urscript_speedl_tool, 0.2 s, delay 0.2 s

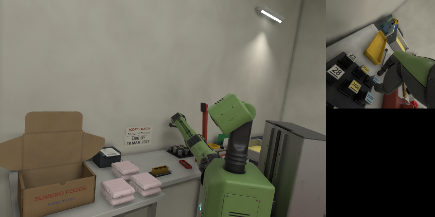R 238 427 1418, 22 95 -24, 80 -3 60, 16, tips 15 25 124, 15 68 125, 6 43 74, -10 40 66. Base. Camera 491, 1 13 99, 99 -11 0

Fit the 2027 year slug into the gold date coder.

speedl(in_tool([0.014, 0.001, 0.040, 0.02, -0.06, 0.04]), a=5)
rq_move(214)
set_thumb([0.000, 0.000, 0.000])
set_index([0.000, 0.000, 0.000])
set_middle([0.000, 0.000, 0.000])
set_ring([0.000, 0.000, 0.000])
set_base([0.000, 0.000, 0.00])
